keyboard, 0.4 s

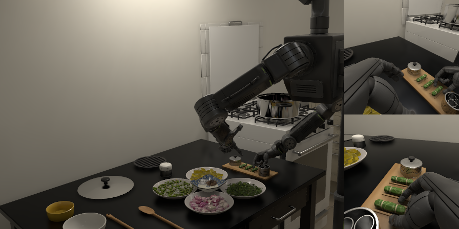R 400 705 1774, -48 77 -41, -65 0 76, 14, tips 13 20 104, 13 58 105, 5 37 63, -8 34 55, -18 33 50. L 269 569 1643, 60 75 28, 42 0 -91, 72, tips 12 3 105, 20 -81 105, 5 -82 105, -8 -34 55, -18 -33 50. Base. Camera 728, -1 23 97, 100 4 0

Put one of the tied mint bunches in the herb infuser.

R> x11 thumb 0 6 0 index 1 -8 0 L> x1
